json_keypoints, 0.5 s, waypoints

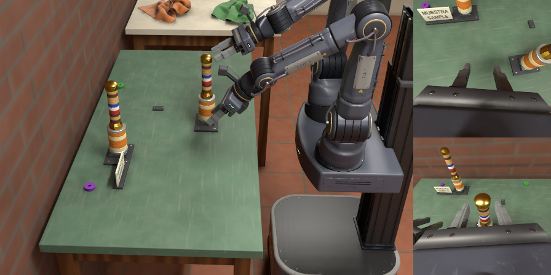R 466 4 1024, 87 13 -47, 15 -99 0, 52. L 470 192 904, 64 -16 -75, -24 -97 0, 48. Base. Camera 429 1582 1760, 4 -83 -56, -100 -4 0
{"right": {"points": [360.9, -11.2, 1080.9, 460.3, 39.4, 1024.0, 470.7, -31.4, 1024.2]}, "left": {"points": [393.8, 211.3, 993.9, 462.4, 159.5, 903.6, 478.5, 225.4, 903.5]}, "base": [0.0, 0.0, 0.000]}

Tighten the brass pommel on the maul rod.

{"right": {"points": [365.7, -94.4, 1140.3, 454.2, -41.7, 1069.1, 467.6, -111.9, 1069.5]}, "left": {"points": [393.8, 210.9, 994.0, 462.5, 159.2, 903.7, 478.6, 225.0, 903.6]}, "base": [0.0, -0.1, 0.000]}
